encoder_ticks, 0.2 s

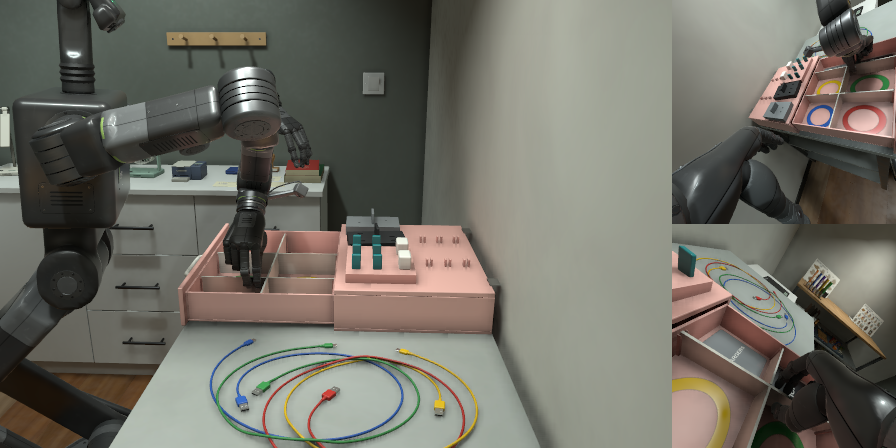R joints 112 19 -129 115 -77 95 14, 340 -192 856, -1 -9 -100, -30 -95 9, 17, tips 15 31 125, 24 63 126, 6 63 125, -10 41 62, -22 39 58. L joints 64 53 -35 110 87 -87 -8, 457 215 1015, 0 0 -100, -57 82 0, 96, tips 15 12 123, 21 -106 124, 4 -106 125, -13 -107 122, -28 -104 102. Torso joints 258. Base. Camera 263 -1283 1324, 21 93 -31, 98 -22 0
3319,2264,584,3357,1173,3128,2209,17,15,31,125,24,63,126,6,63,125,-10,41,62,-22,39,58,2778,2651,1646,3301,3040,1061,1961,96,15,12,123,21,-106,124,4,-106,125,-13,-107,122,-28,-104,102,258,0,0,2048

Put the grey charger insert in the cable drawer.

3338,2272,595,3366,1189,3141,2204,17,15,31,125,24,63,126,6,63,125,-10,39,64,-22,39,60,2778,2651,1646,3301,3040,1061,1961,96,15,12,123,21,-106,124,4,-106,125,-13,-107,122,-28,-104,102,258,0,0,2048
